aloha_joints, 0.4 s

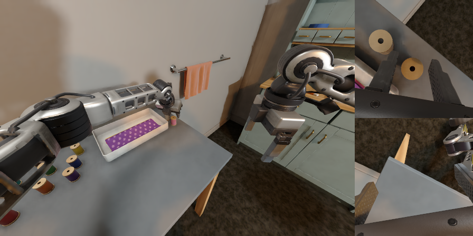R joints 83 70 -64 127 -80 107 -19, 330 -275 162, 0 0 -100, -97 23 0, 108. L joints 87 -1 -95 49 -102 57 26, 638 -62 63, 44 -24 -87, -48 -88 0, 44. Torso joints 335. Base. Camera 126 -12 422, 79 -11 -60, -14 -99 0
[1.517, -0.023, -1.652, 0.847, -1.775, 0.990, 0.446, 0.40, 1.445, 1.225, -1.108, 2.216, -1.391, 1.872, -0.335, 0.98, 0.335, 0.000, 0.000, 0.000]

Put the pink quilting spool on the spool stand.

[1.497, -0.025, -1.658, 0.837, -1.779, 0.971, 0.433, 0.40, 1.445, 1.225, -1.108, 2.216, -1.391, 1.872, -0.335, 0.98, 0.335, 0.000, 0.000, 0.001]
